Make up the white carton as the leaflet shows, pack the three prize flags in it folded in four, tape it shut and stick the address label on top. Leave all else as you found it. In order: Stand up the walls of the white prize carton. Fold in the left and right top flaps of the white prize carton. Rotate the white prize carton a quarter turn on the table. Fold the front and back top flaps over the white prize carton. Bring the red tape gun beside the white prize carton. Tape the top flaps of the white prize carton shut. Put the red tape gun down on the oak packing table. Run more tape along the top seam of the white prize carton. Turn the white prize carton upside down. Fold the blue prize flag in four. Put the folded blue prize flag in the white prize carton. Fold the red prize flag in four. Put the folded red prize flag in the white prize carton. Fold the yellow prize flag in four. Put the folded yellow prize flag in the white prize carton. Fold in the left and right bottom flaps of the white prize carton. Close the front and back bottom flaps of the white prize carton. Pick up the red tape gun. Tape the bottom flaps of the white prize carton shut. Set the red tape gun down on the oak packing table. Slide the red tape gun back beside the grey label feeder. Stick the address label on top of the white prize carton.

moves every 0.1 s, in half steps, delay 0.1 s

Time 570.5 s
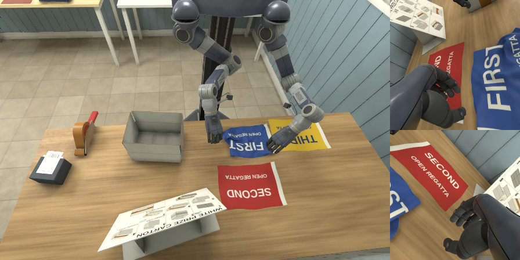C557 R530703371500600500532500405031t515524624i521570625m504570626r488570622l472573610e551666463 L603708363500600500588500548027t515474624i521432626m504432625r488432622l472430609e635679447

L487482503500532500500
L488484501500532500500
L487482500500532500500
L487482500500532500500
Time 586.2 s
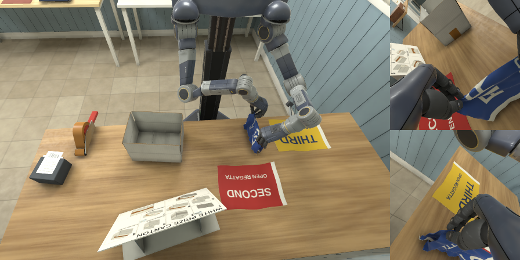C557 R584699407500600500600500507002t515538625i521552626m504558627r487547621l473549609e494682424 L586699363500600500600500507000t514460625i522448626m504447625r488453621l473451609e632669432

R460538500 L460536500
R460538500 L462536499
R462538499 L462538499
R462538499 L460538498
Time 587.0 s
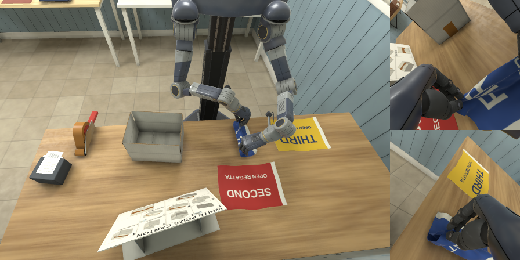C557 R567716406500600500600500507002t515538625i521552626m504558627r487547621l473549609e483693441 L569716362500600500600500507000t514460625i522448626m504447625r488453621l473451609e623674431

R462538499 L462538499
R462536499 L462536499
R460536500 L462534499
R457534500 L459534499
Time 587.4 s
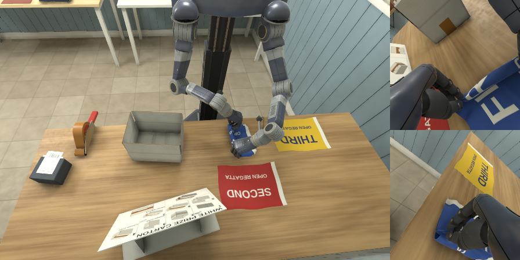C557 R558725405500600500600500507002t515538625i521552626m504558627r487547621l473549609e480696451 L561725361500600500600500507000t514460625i522448626m504447625r488453621l473451609e618676430

R454530500 L456528498
R456522498 L456520498
R473512501t501512496i500497498m500495497r500504501l499504501 L472510499t502490496i499505498m501500499r499496501l499495501
Rt500500499i500507500m500503498r500511501l498512501 Lt501503499i499494500m500492500r499489501l499490501
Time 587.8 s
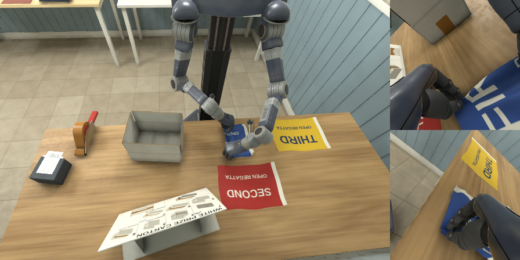C557 R549731405500600500600500507003t515538625i521552626m504558627r487548622l473550609e480698461 L551731361500600500600500507000t514460625i522448626m504447625r488452622l472450609e611677428

Rt500491499i500516501m500507498r500515501l499518501 Lt501511500i499487500m500488500r500484501l499483501
Rt500489499i499512499m500507498r501511499 Lt501513500i499484500m500489500r501489500l500488500
Rr500509499l501507499 Li500491499r501491499l501494499
R498498501t500496500i500501499m500502500l501502499 Lt500504500m500498500l501496499
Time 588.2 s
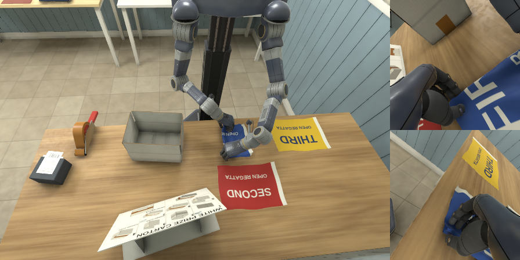C557 R549731405500600500600500507021t515530624i521565625m504565625r488562621l471567610e481698461 L551731361500600500600500507021t515470624i521434626m504435625r488438622l472435610e611677428

hold
R498496501 L500494503e505492494
R498478501 L502468503
R500460500 L508444504500498500500
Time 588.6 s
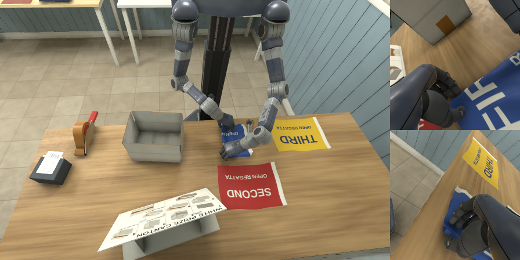C557 R548730405500600500600500507024t515527624i521566625m504566625r487566621l472568609e480698461 L551730361500600500600500507024t515473624i521434625m504434625r488434621l472432609e612676428

R496456498500504500500 L518450511500488500500
R491460494500508500500 L531466517500476500500
R488466491500514500500 L539476521500470500500
R483472488500518500500 L541478521500470500500
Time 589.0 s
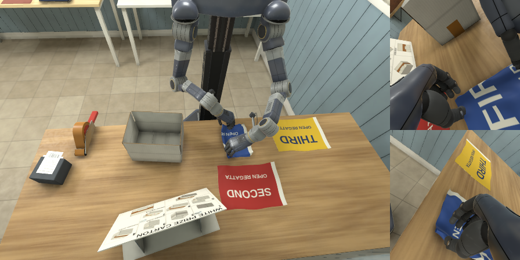C557 R547721404500600500600500502024t515527624i521566625m504566625r487566621l472568609e480697458 L556720363500600499598500519024t515473624i521434625m504434625r488434621l472432609e618677431

R479476486500520500500 L540480522501470502500
R479478486500522500500 L540480522502470499500
R482478486500520500500 L541480521502470499500
R481478485500520500500 L541480521500470500500e514518542
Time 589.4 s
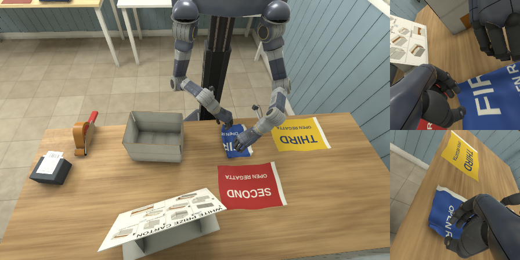C557 R543716400500600500599500486024t515527624i521566625m504566625r487566621l472568609e480698459 L566716368500600500591500542024t515473624i521434625m504434625r488434621l472432609e623683442

R481480485500520500500 L541482521500470500500e512516542
R483482485500520500500 L539482521500470500500
R488484484498522501500 L531486521500470500500
R489488483498522501500 L524490522502470499500
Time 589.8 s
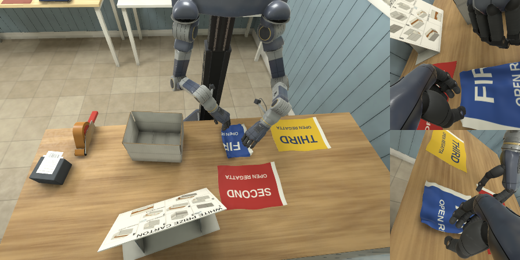C557 R539712396500600500596500471024t515527624i521566625m504566625r487566621l472568609e479698458 L575712372499600499578501562024t515473624i521434625m504434625r488434621l472432609e625687452

R492490483500520500500 L520494523502470499500
R494492482500520500500 L517496522500470500500
R494492482500520500500 L516496521500470500500
R493492485500520500500 L516494521500470497500
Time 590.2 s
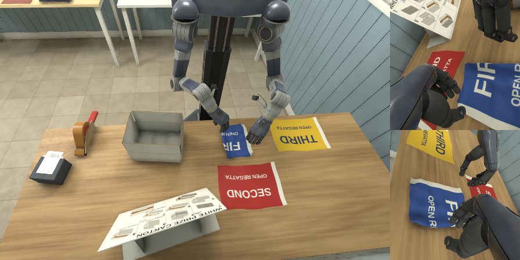C557 R537709392500600500589500454024t515527624i521566625m504566625r487566621l472568609e479697457 L580711377499600500559501581024t515473624i521434625m504434625r488434621l472432609e619693463

R493492485500520500500e493498490 L517494522500470497500
R494492482500520500500 L517496522500470500500
R492492483500520500500 L517496522500470500500
R492492483498520501500 L517494522500470500500
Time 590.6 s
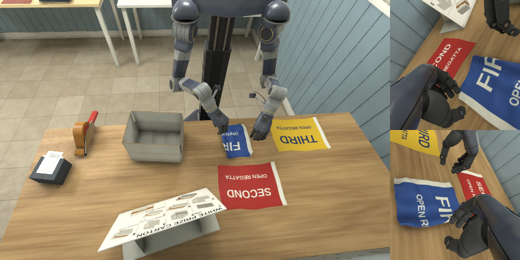C557 R536708388500600501582500442024t515527624i521566625m504566625r487566621l472568609e478697456 L583710381500600500541501591024t515473624i521434625m504434625r488434621l472432609e615696468

R495490484498520501500 L517496522500470500500
R496492485500520500500 L516496521502472499500
R496496491499512498500 L510496513502482499500
hold
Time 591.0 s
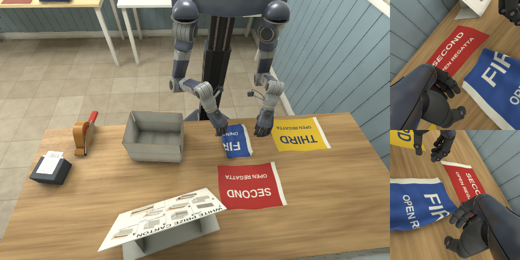C557 R535706384500600501572501431024t515527624i521566625m504566625r487566621l472568609e478697454 L587709385500600500520500598024t515473624i521434625m504434625r488434621l472432609e607698475

hold
hold
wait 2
R501500504
hold
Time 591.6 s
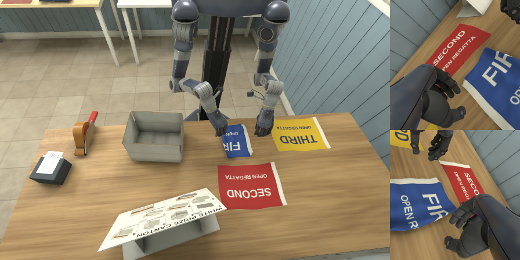C557 R535706384500600500572500431024t515527624i521566625m504566625r487566621l472568609e479697454 L587709385500600500519500598024t515473624i521434625m504434625r488434621l472432609e607698475

hold
hold
L480520503500490500500t500508500i500492500m500492500r500492500l500492500
L459542506500482500500
L452550509499478498500
